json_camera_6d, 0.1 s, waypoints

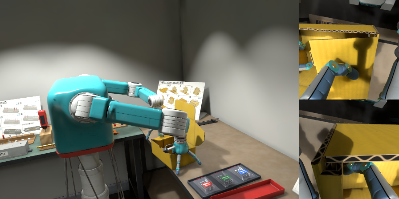R 159 323 1191, 7 94 35, 28 -35 89, 126, tips 0 -94 109, -7 0 110, 0 56 124, -94 0 109. L 72 218 1307, 18 98 6, -92 15 35, 126, tips 0 91 112, -11 0 105, 0 -100 105, -95 0 110. Base. Camera 1461, -8 -96 -26
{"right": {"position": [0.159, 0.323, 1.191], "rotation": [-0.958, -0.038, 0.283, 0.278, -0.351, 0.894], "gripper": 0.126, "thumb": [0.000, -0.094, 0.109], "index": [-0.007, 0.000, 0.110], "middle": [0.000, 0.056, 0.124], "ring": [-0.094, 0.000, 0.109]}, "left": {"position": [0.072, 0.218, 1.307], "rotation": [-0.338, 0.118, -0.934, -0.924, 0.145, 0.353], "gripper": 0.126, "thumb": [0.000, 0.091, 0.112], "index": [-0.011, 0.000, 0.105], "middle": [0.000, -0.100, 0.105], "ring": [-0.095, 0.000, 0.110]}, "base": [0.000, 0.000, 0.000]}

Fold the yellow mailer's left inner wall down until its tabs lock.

{"right": {"position": [0.158, 0.338, 1.190], "rotation": [-0.961, -0.052, 0.273, 0.275, -0.324, 0.905], "gripper": 0.123, "thumb": [0.000, -0.094, 0.109], "index": [-0.009, 0.000, 0.109], "middle": [0.000, 0.046, 0.125], "ring": [-0.094, 0.000, 0.110]}, "left": {"position": [0.075, 0.251, 1.318], "rotation": [-0.354, 0.040, -0.934, -0.908, 0.224, 0.354], "gripper": 0.126, "thumb": [0.000, 0.091, 0.112], "index": [-0.004, 0.000, 0.113], "middle": [0.000, -0.100, 0.105], "ring": [-0.095, 0.000, 0.110]}, "base": [0.000, 0.000, -0.001]}
